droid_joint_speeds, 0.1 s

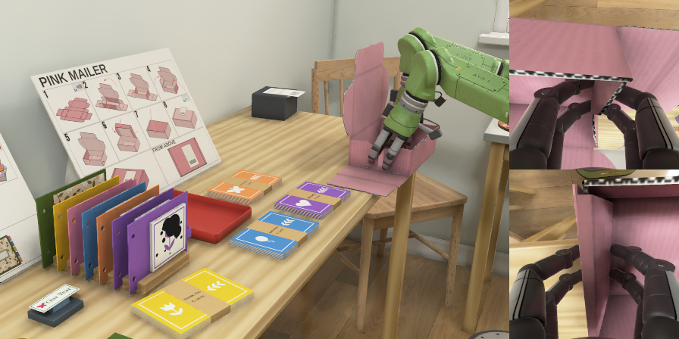R joints -11 -16 52 71 130 135 55, 458 -121 796, 0 1 -100, 6 100 1, 31, tips 19 -20 144, 18 27 145, -18 27 145, -18 -19 145. L joints -20 -36 62 79 24 -99 -41, 467 90 805, 38 -2 -92, 1 100 -1, 0, tips 17 7 144, 18 -6 144, -18 -5 143, -18 7 143. Torso joints 686. Base. Camera 124 1471 1278, 41 -84 -34, -89 -45 2

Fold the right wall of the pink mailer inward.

[-0.02, -0.12, 0.39, -0.03, -0.32, 0.44, -0.30, 0.76, 0.000, 0.000, 0.000, 0.000, 0.000, 0.000, 0.000, 0.000, 0.000, 0.000, 0.000, 0.000, 0.00, -0.01, 0.00, 0.01, 0.00, 0.00, 0.00, 1.00, 0.000, 0.000, 0.000, 0.000, 0.000, 0.000, 0.000, 0.000, 0.000, 0.000, 0.000, 0.000, 0.000, 0.000, 0.000, 0.00]
